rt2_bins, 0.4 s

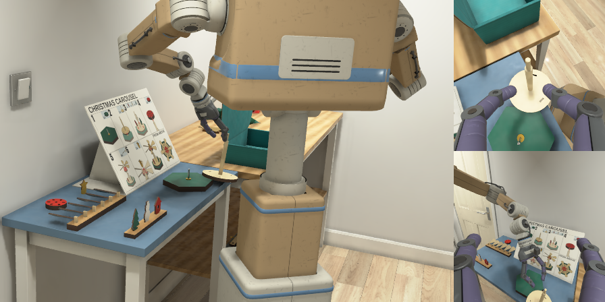R 400 -113 1252, 12 99 -7, 99 -12 -2, 126, tips 0 -74 146, 0 74 147. L 459 45 963, 28 -50 -82, -88 -47 -1, 35, tips 0 26 146, 0 -25 147. Base. Camera -1459 659 1467, 91 -31 -27, -30 -95 7

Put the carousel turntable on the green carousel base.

0 128 129 128 128 128 128 0 128 128 128 128 128 128 131 123 121 130 128 130 185 128 128 128 128 128 128 128 128 128
